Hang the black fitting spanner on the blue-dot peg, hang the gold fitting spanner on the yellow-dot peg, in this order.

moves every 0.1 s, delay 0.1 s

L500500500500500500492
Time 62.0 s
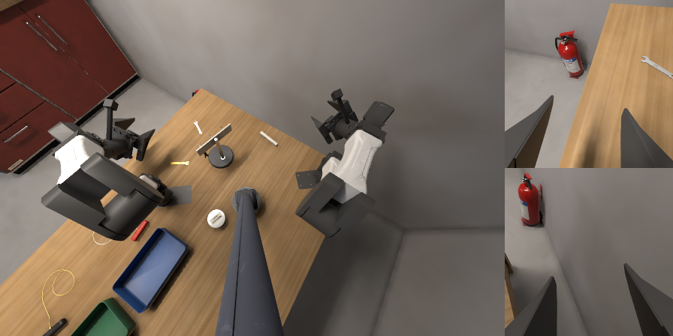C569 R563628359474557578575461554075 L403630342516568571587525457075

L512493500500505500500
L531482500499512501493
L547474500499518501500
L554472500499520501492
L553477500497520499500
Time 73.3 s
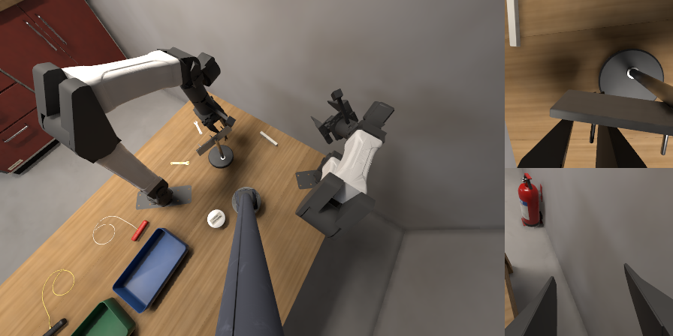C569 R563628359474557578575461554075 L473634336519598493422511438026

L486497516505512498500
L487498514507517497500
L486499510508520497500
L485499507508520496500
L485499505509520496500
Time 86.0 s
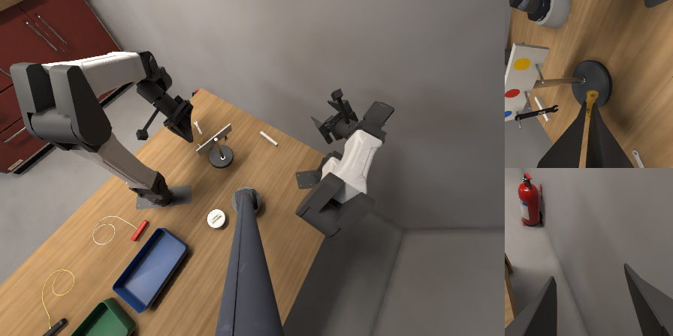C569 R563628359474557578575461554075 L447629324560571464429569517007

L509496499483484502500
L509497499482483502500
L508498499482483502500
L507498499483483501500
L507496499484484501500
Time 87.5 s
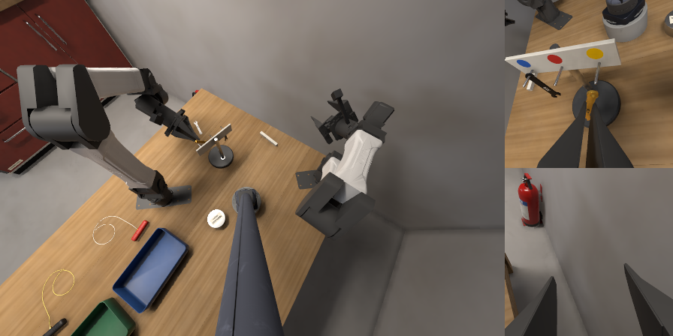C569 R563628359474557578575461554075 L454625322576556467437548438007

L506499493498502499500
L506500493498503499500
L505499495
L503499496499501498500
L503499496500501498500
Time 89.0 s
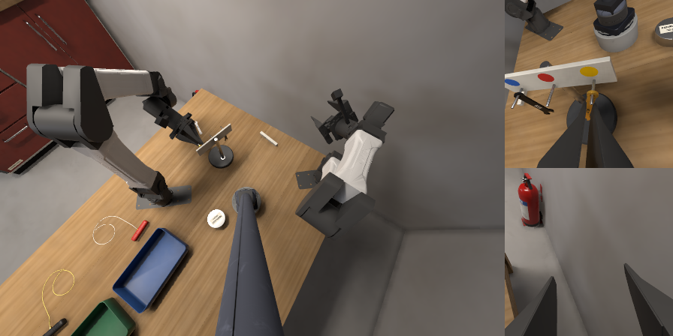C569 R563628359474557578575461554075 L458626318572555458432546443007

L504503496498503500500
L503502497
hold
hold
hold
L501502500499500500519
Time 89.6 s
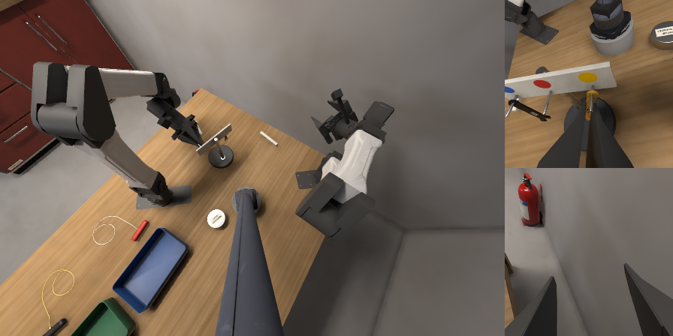C569 R563628359474557578575461554075 L460626316571554455431545444007

hold
hold
hold
hold
hold
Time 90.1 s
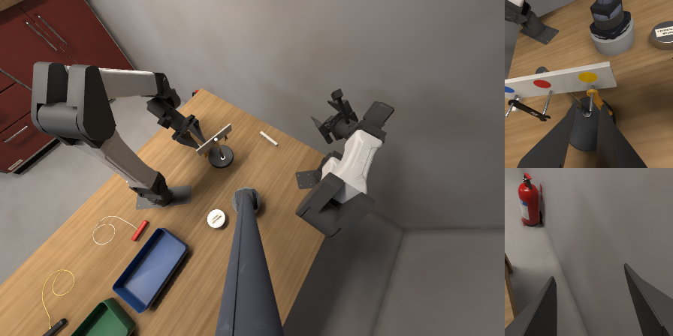C569 R563628359474557578575461554075 L460626316571554455431545444026

hold
L496500505501499500500
L492499510502498500500
L488499516503498500500
L485499523505497500500
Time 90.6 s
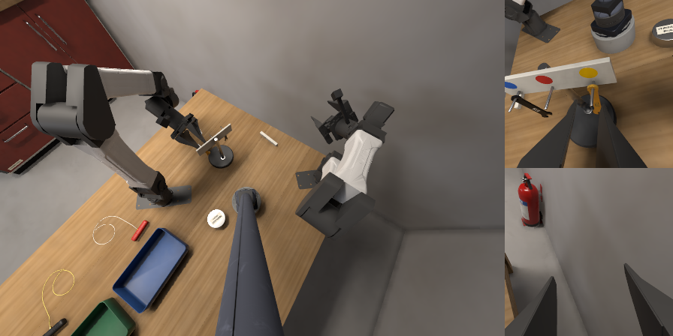C569 R563628359474557578575461554075 L458626318572555457432546443026

L484500534508495499500
L485500543511492498524
L485499547510490499500
L485498547509489499538
L487498540506492499500
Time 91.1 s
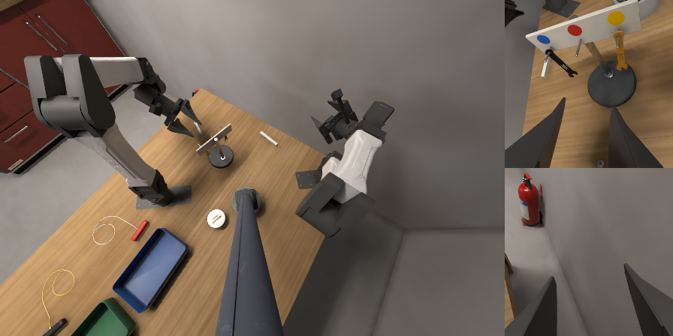C569 R563628359474557578575461554075 L451625335576559473438554443061

L490498530503495499500
L494499518
hold
hold
L500499502
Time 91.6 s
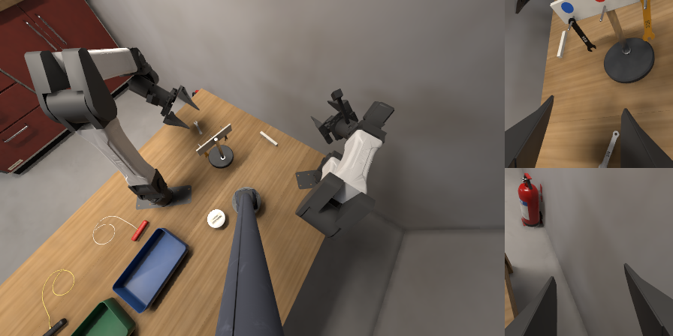C569 R563628359474557578575461554075 L448625344578560480442557442075

hold
hold
hold
hold
hold
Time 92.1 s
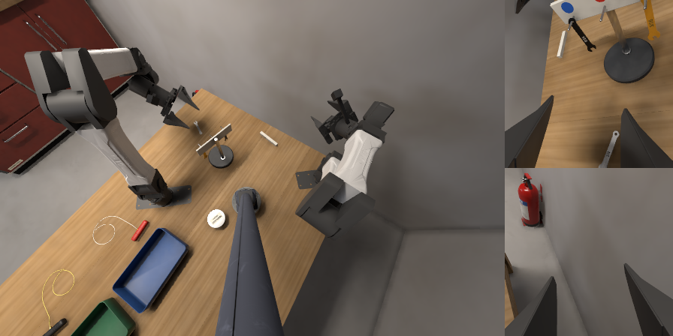C569 R563628359474557578575461554075 L448625344578560480442557442075

hold
hold
hold
hold
hold
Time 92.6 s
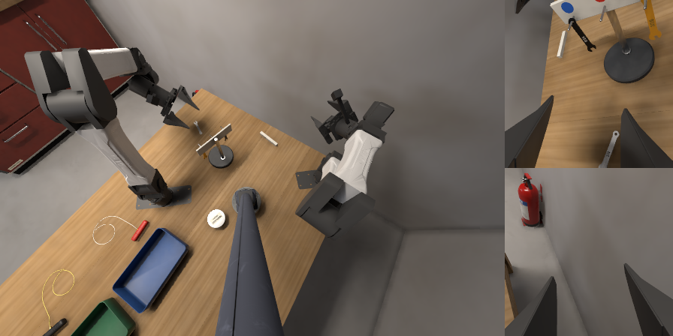C569 R563628359474557578575461554075 L448625344578560480442557442075

hold
hold
hold
hold
hold
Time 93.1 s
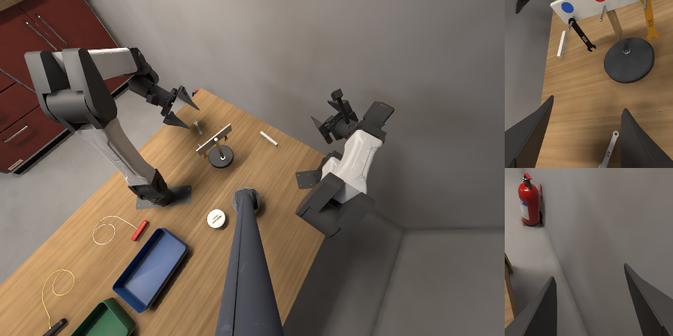C569 R563628359474557578575461554075 L448625344578560480442557442075

hold
hold
hold
hold
hold
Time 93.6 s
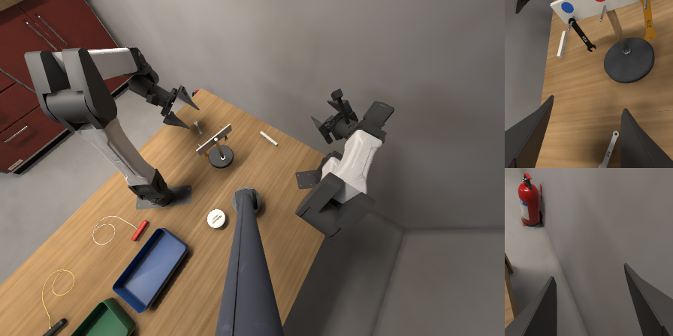C569 R563628359474557578575461554075 L448625344578560480442557442075

hold
hold
hold
hold
hold
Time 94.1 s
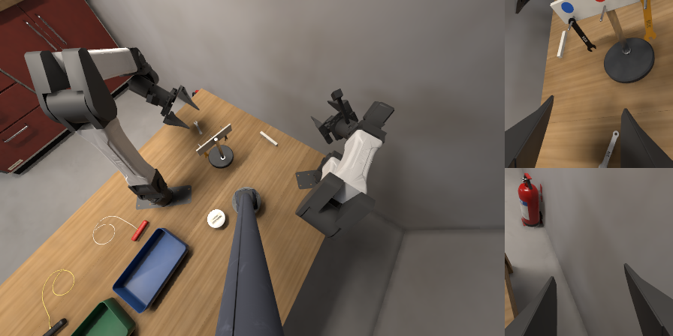C569 R563628359474557578575461554075 L448625344578560480442557442075

hold
hold
hold
hold
hold
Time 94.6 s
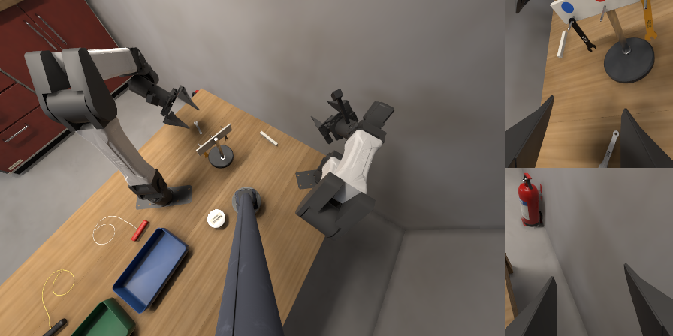C569 R563628359474557578575461554075 L448625344578560480442557442075

hold
hold
hold
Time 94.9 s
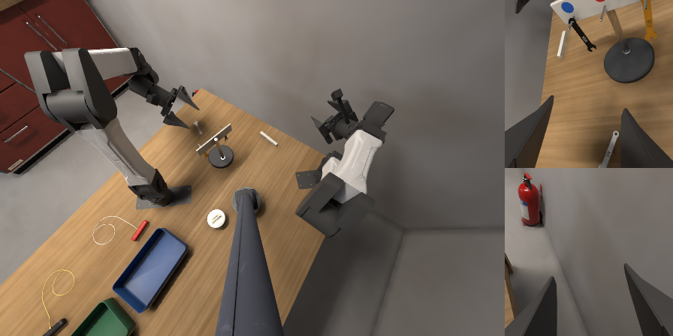C569 R563628359474557578575461554075 L448625344578560480442557442075

hold
hold
hold
hold
hold
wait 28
done
